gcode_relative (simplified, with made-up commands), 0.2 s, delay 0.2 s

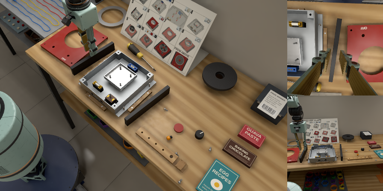R 299 -438 92, -1 0 -100, 81 58 -1, 30. Base. Camera -534 -585 947, 54 -6 -84, -12 -99 0

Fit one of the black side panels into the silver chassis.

G91 G1 X0.1 Y-0.2 Z-11.1
